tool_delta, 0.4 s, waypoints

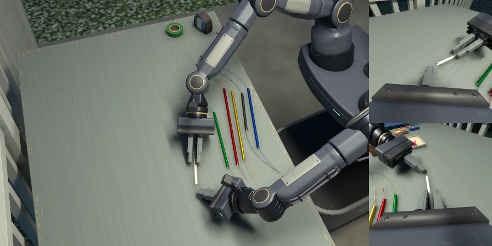R 11 1176 743, -6 54 -84, -100 0 7, 13. L 32 1181 631, -72 54 44, 52 0 85, 0. Camera 1196, -1 80 60, 100 2 0

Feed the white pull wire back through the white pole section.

R496498502500500500500 L497500501500499500503
